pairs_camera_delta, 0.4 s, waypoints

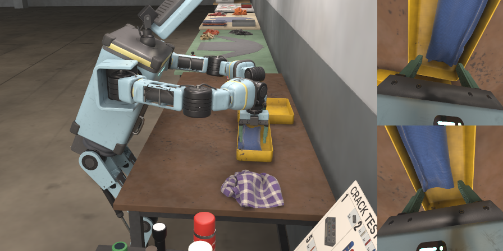R 260 56 1588, 1 93 37, 99 4 -12, 84. L 295 -30 1805, 2 93 37, -99 -3 12, 84. Base. Camera 701, -1 -93 -37

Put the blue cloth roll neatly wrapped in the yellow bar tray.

R: position x=+0 y=+3 z=+0 rotation rx=-0.1 ry=+0.1 rz=-0.1 | L: position x=+0 y=+3 z=+1 rotation rx=-0.1 ry=+0.0 rz=-0.1
